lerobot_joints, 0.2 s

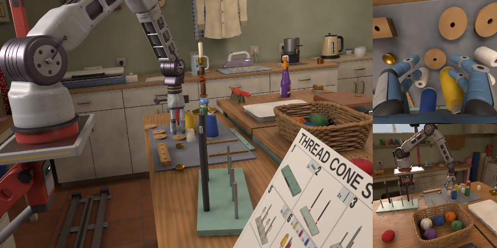R joints -47 54 98 0 28 -41, 609 424 56, 0 0 -100, 4 100 0, 60, tips 18 -38 147, 18 38 147, -18 38 147, -18 -38 146. Torso joints 523. Base. Camera 487 -947 458, 11 96 -27, 99 -14 -8
{"j1.pos": -47.1, "j2.pos": 54.0, "j3.pos": 97.9, "j4.pos": 0.0, "j5.pos": 28.2, "j6.pos": -40.5, "grip.pos": 48, "thumb_x.pos": 18.3, "thumb_y.pos": -37.9, "thumb_z.pos": 146.7, "index_x.pos": 18.4, "index_y.pos": 38.0, "index_z.pos": 146.8, "middle_x.pos": -18.4, "middle_y.pos": 37.8, "middle_z.pos": 146.7, "ring_x.pos": -18.4, "ring_y.pos": -38.1, "ring_z.pos": 146.5, "t1.pos": 523.4, "forward.pos": 0.0, "left.pos": 0.0, "turn_left.pos": 0.0}

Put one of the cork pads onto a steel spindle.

{"j1.pos": -47.1, "j2.pos": 54.2, "j3.pos": 97.8, "j4.pos": 0.0, "j5.pos": 27.9, "j6.pos": -40.4, "grip.pos": 48, "thumb_x.pos": 18.2, "thumb_y.pos": -38.0, "thumb_z.pos": 146.7, "index_x.pos": 18.4, "index_y.pos": 38.2, "index_z.pos": 147.0, "middle_x.pos": -18.4, "middle_y.pos": 38.1, "middle_z.pos": 146.7, "ring_x.pos": -18.4, "ring_y.pos": -38.5, "ring_z.pos": 146.5, "t1.pos": 523.5, "forward.pos": 0.0, "left.pos": 0.0, "turn_left.pos": 0.0}
